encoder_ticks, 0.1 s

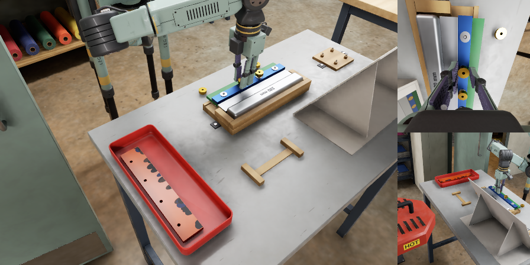R joints 33 115 -73 104 -62 100 -25, 624 189 74, 0 -1 -100, -98 -21 0, 24. Torso joints 568. Base. Camera 1213 -237 603, -62 30 -73, 45 89 -1
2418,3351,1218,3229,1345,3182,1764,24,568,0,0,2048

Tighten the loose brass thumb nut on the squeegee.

2416,3353,1216,3226,1345,3177,2090,15,567,0,0,2048
